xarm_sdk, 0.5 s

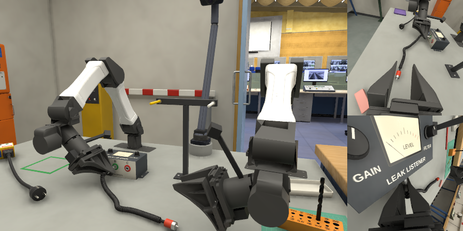R 383 -160 32, -9 70 -71, -8 71 70, 12. L 497 138 108, 4 -92 -39, -100 -4 -1, 38. Camera 931 333 336, -88 -44 -17, -44 90 0
right.set_servo_cartesian([382.6, -160.0, 32.2, 135.4, -0.7, -173.2])
right.set_gripper_position(131)
left.set_servo_cartesian([497.0, 137.8, 108.0, -178.5, -66.8, -88.8])
left.set_gripper_position(433)

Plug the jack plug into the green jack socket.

right.set_servo_cartesian([371.6, -160.9, 32.2, 135.4, -0.9, -172.8])
right.set_gripper_position(18)
left.set_servo_cartesian([496.8, 137.6, 107.9, -178.6, -66.8, -88.7])
